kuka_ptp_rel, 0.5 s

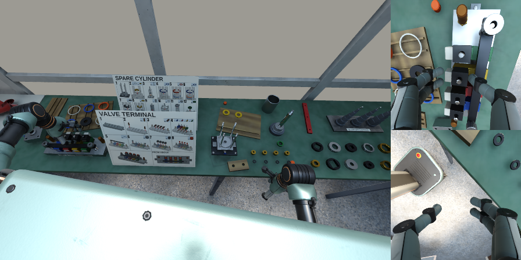R joints -22 13 117 12 -94 40, 300 -287 53, 0 -1 -100, 82 -57 1, 53, tips 0 -36 145, 12 35 146, -12 35 146. L joints -2 59 61 66 -66 -18, 388 668 92, 14 1 -99, -98 -15 -14, 45, tips 0 32 145, 12 -31 146, -12 -31 146. Torso joints 893. Base. Camera 118 13 788, 50 8 -86, 17 -99 0

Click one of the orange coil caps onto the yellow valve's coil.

R: PTP_REL {A1 16.29, A2 12.26, A3 -18.23, A4 13.43, A5 1.91, A6 -5.79}
R: GRIP(53.5)
L: PTP_REL {A1 -7.52, A2 9.77, A3 8.09, A4 9.41, A5 0.52, A6 5.73}
L: GRIP(53.9)
L: SET_thumb({thumb_x 0.0, thumb_y 1.8, thumb_z 0.0})
L: SET_index({index_x 0.0, index_y -1.7, index_z 0.0})
L: SET_middle({middle_x 0.0, middle_y -1.6, middle_z 0.0})
